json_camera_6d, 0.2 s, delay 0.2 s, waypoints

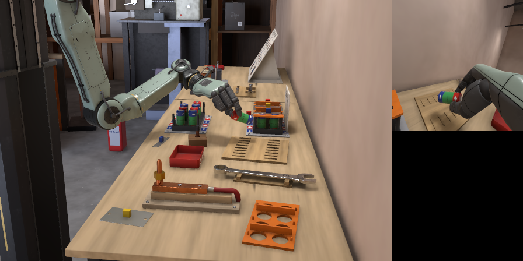R 132 -58 1504, 58 81 3, 30 -17 -94, 13, tips 19 35 149, 20 79 150, 9 54 76, -13 51 67. Base. Camera 513, 0 -95 -31
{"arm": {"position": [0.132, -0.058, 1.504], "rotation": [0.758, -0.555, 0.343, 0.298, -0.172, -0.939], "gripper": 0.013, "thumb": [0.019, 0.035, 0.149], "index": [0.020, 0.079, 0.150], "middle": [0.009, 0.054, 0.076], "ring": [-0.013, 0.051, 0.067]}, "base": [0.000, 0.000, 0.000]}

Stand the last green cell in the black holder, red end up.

{"arm": {"position": [0.062, -0.124, 1.578], "rotation": [0.541, -0.281, 0.793, 0.689, -0.394, -0.609], "gripper": 0.000, "thumb": [0.023, 0.064, 0.139], "index": [0.025, 0.052, 0.141], "middle": [0.009, 0.054, 0.076], "ring": [-0.013, 0.050, 0.069]}, "base": [0.000, 0.000, 0.000]}
